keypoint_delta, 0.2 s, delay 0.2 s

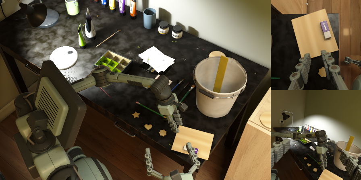R 72 897 522, -16 7 99, 99 4 16, 116. L 142 1182 793, 32 94 -14, -42 1 -91, 28. Camera 1274, -2 76 64, 100 3 0

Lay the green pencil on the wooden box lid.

R500500500500500501500500501 L449498581487502497495502493
